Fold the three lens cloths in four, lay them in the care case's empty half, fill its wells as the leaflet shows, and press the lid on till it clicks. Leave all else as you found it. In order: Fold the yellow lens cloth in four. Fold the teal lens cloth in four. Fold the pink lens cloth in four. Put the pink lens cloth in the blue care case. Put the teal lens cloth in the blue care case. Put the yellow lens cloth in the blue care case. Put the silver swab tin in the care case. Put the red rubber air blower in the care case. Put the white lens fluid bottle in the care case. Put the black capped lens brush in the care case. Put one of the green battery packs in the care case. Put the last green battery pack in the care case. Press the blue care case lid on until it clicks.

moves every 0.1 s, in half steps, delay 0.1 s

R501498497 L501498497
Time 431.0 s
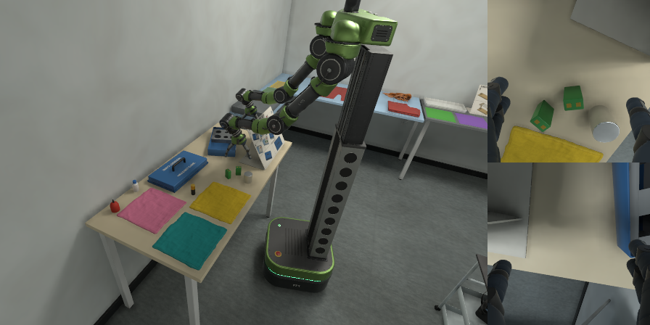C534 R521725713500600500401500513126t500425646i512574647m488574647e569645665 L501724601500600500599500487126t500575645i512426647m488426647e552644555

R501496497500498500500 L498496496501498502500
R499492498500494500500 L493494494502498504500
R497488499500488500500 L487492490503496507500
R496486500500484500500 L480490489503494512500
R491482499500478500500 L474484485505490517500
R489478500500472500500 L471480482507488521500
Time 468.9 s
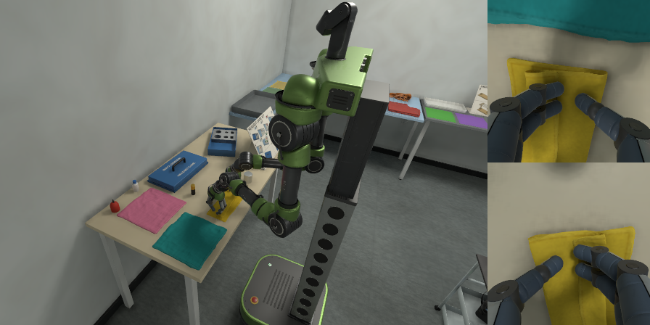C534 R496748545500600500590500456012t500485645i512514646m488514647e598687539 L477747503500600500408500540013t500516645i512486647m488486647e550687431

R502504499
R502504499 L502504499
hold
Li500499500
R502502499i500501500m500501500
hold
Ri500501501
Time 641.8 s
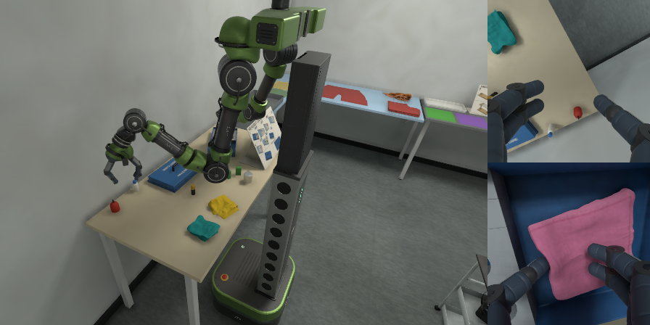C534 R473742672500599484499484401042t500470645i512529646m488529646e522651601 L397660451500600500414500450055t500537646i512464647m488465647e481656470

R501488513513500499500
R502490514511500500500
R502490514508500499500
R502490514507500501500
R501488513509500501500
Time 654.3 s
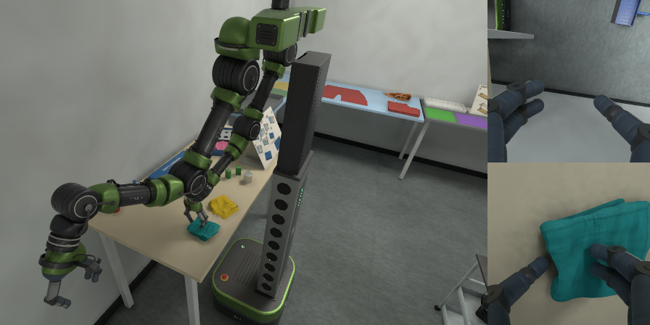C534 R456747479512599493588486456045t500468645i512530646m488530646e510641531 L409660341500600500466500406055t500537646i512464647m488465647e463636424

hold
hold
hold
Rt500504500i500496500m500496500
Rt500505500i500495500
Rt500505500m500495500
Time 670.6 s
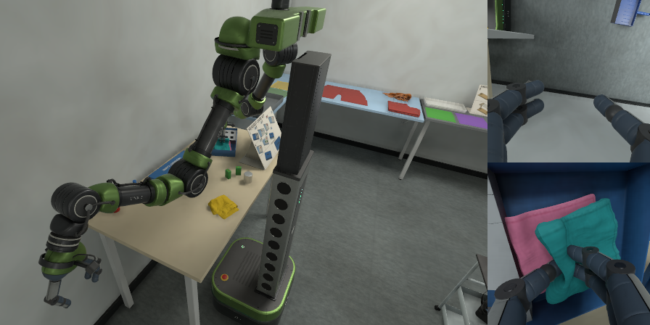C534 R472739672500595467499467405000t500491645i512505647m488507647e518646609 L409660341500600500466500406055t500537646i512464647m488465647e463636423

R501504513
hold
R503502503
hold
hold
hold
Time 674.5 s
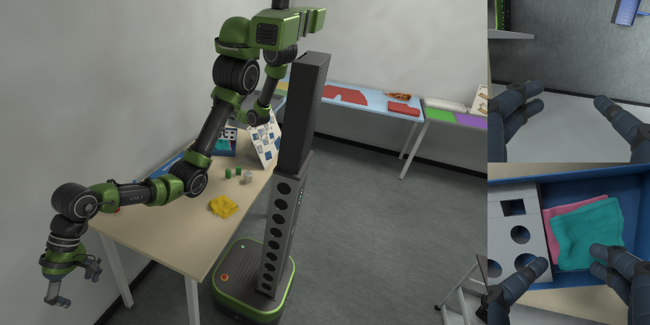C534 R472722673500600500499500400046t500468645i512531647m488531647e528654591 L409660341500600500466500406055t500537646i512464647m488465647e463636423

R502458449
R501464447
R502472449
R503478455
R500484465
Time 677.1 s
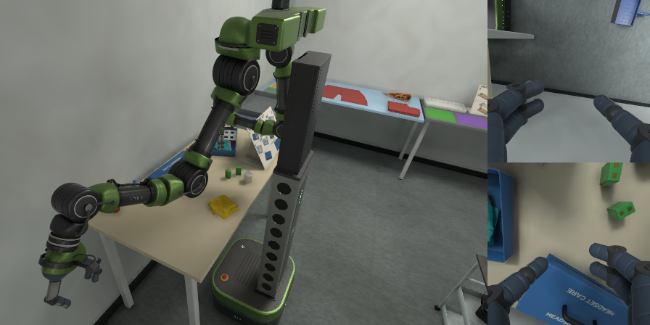C534 R473710599500600501529501404046t500468645i512531647m488531647e563655569 L409660341500600500466500406055t500537646i512464647m488465647e462636423

R514506390498474501500
R514508390498472501500
R514508390498472501500
R514510390497472499500
R514512390497472499500
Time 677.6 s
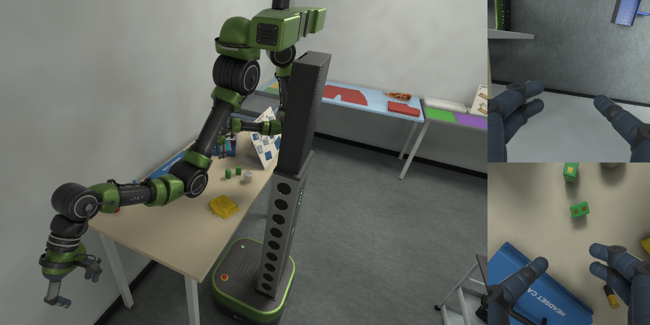C534 R475711577500600501546501411046t500468645i512531647m488531647e568654578 L409660341500600500466500406055t500537646i512464647m488465647e462636423

R514514390497472499500
R512514391497474499500
R512516391497474499500
R510522391497474497500
R511528393494474496500
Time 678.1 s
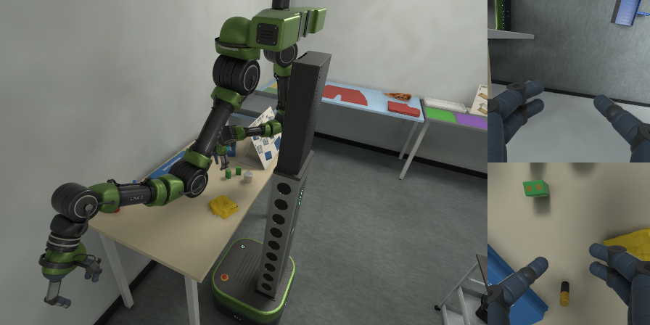C534 R478715553500600501563500422046t500468645i512531647m488531647e562655584 L409660341500600500466500406055t500537646i512464647m488465647e462636423

R509530398494474496500
R509530405493476494500
R509528418494480496500
R508524431494484496500
R506520447494488496500
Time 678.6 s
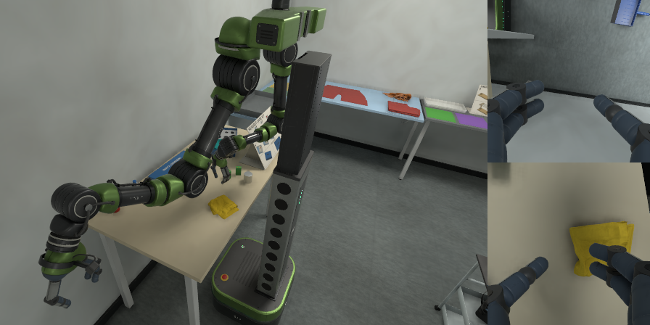C534 R479721533504600497575496434046t500468645i512531647m488531647e553656582 L409660341500600500466500406055t500537646i512464647m488465647e463636423

R506514463497490497500
R504508479
hold
hold
hold
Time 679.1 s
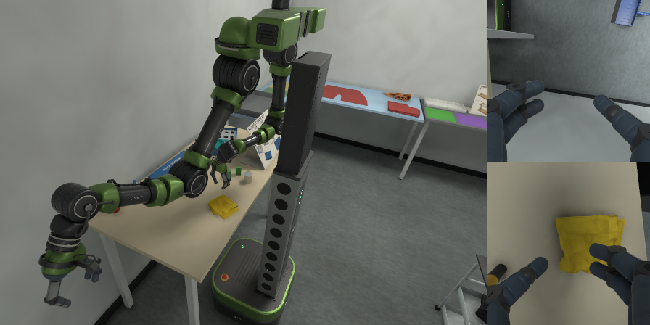C534 R480723528505600496578494437046t500468645i512531647m488531647e551657580 L409660341500600500466500406055t500537646i512464647m488465647e463636423

R501500502
R500504500497500499500
R499508498
R499510498
R497512499499502498500
R497512499
R497512497
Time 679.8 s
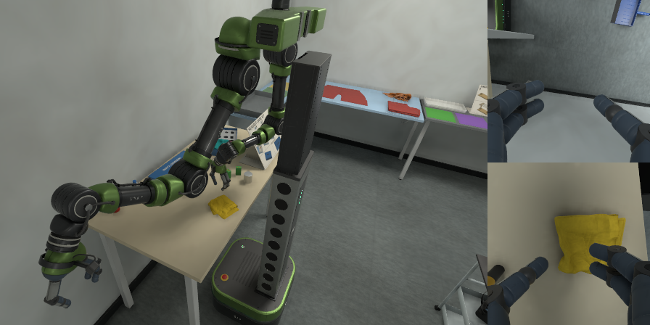C534 R479725527506600495577492437046t500468645i512531647m488531647e550657579 L409660341500600500466500406055t500537646i512464647m488465647e463636423

R498512496
R499512498497502499500
R499514498
R499514498
R499512498
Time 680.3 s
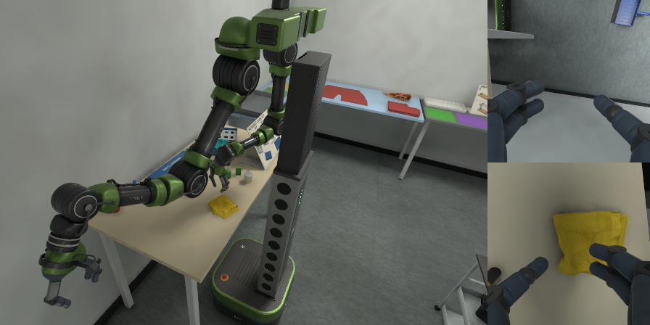C534 R478728526507600494577491436046t500468645i512531647m488531647e549657578 L409660341500600500466500406055t500537646i512464647m488465647e463636423

R499512498
R499512498497502499500
R499512498
R499512498
R499514498
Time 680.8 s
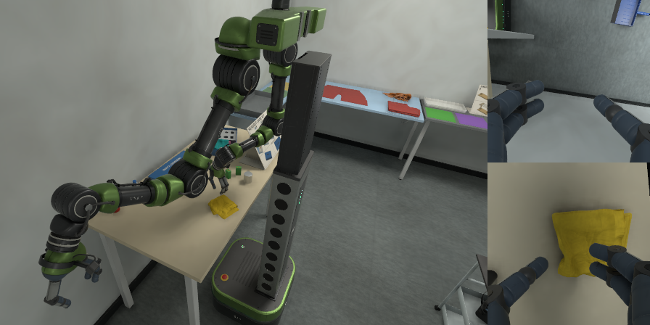C534 R478731526508599493576489436046t500468645i512531647m488531647e548657577 L409660341500600500466500406055t500537646i512464647m488465647e463636423

R501514497499500498500
R501512497
R501512497
R500514500
R500514500
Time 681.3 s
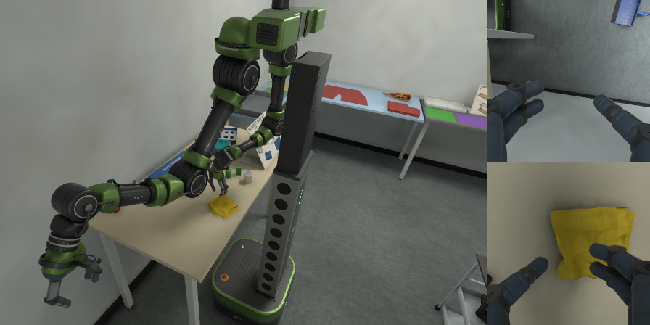C534 R477734525509599493576488436046t500468645i512531647m488531647e547657576 L409660341500600500466500406055t500537646i512464647m488465647e463636423

R500512500497500499500
R501512497
R501512497
R501512497
R502514499500502500500
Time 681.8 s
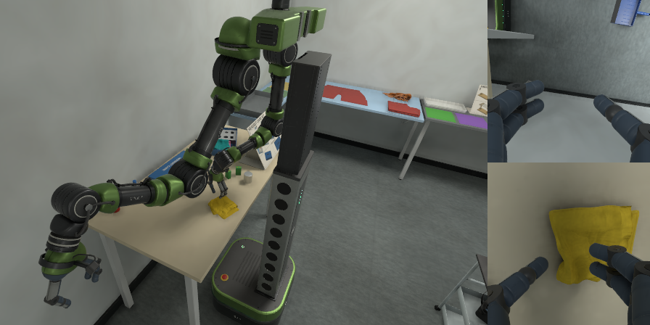C534 R477737524509599491576487436046t500468645i512531647m488531647e546657575 L409660341500600500466500406055t500537646i512464647m488465647e463636423

R502514499
R502514499
R502512499
R502512499
R500512500497500499500
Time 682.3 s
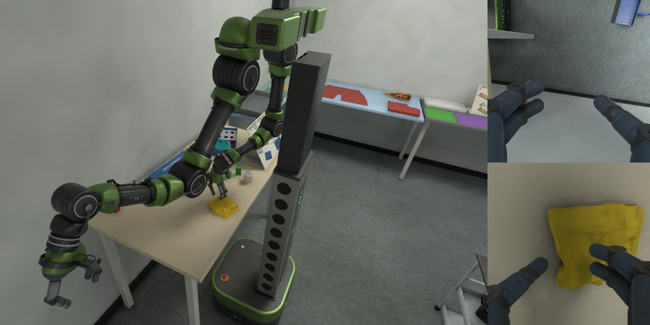C534 R477740524510599492575487435046t500468645i512531647m488531647e545657574 L409660341500600500466500406055t500537646i512464647m488465647e463636423

R500514500
R502514499
R502514499
R502514499
R502514499
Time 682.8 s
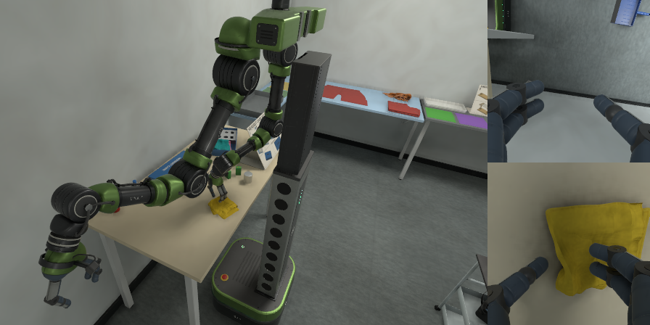C534 R477743524510599490575486435046t500468645i512531647m488531647e544657573 L409660341500600500466500406055t500537646i512464647m488465647e463636423

R502512499
R504512498
R504512500
R504512500
R503508501
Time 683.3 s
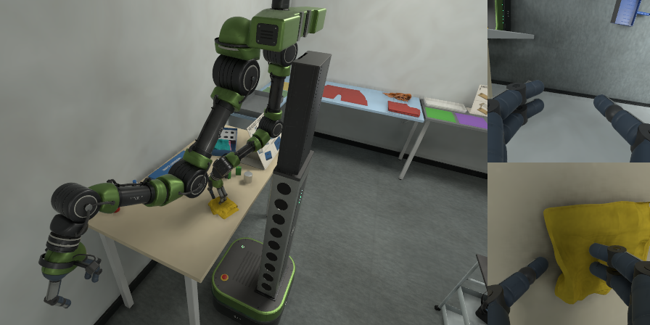C534 R477746523510599490575486435046t500468645i512531647m488531647e543657572 L409660341500600500466500406055t500537646i512464647m488465647e463636423

hold
hold
Ri500499500m500499500
Rt500505500i500495500m500495500
hold
Rt500505500i500495500m500495500
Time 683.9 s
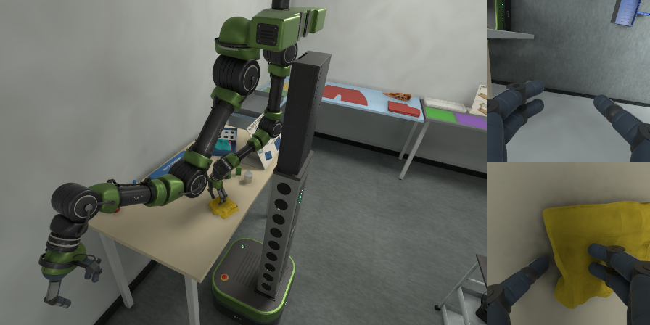C534 R477747523510599490575486435039t500472645i512527646m488527647e543657572 L409660341500600500466500406055t500537646i512464647m488465647e463636423

Rt500505500i500495500m500495500
Rt500504500i500495500m500495500
Rt500504500i500495500m500495500
Rt500504500i500495500m500495500
Rt500504500i500495500m500495500
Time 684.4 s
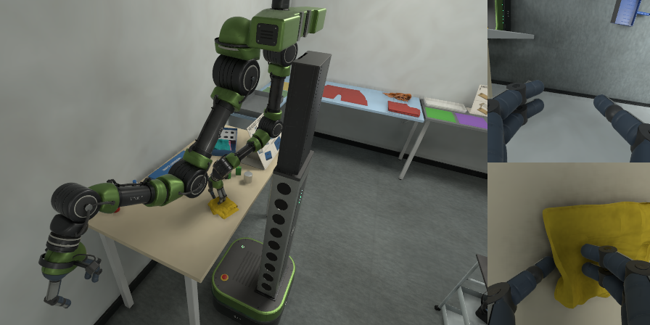C534 R477747523510599490575486435025t500478645i512520646m488520647e543657572 L409660341500600500466500406055t500537646i512464647m488465647e463636423

Rt500504500i500495500m500495500
Rt500504500i500495500m500495500
Rt500504500i500495500m500495500
Rt500504500i500495500m500495500
Rt500504500i500495500m500495500
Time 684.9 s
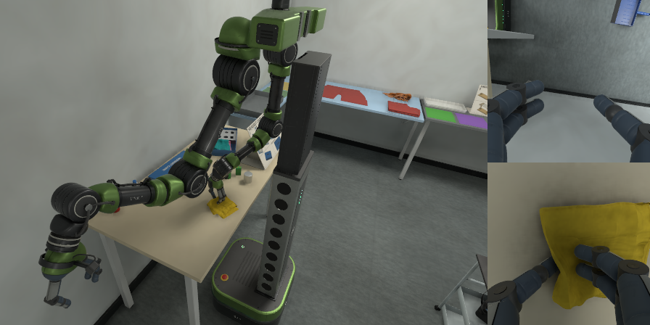C534 R477747523510599490575486435011t500485645i512513647m488513647e543657572 L409660341500600500466500406055t500537646i512464647m488465647e463636423

Rt500504500i500495500m500495500
Rt500504500i500495500m500495500
Rt500504500i500495500m500495500
Rt500505500i500494500m500494500
Rt500505500i500494499m500494499
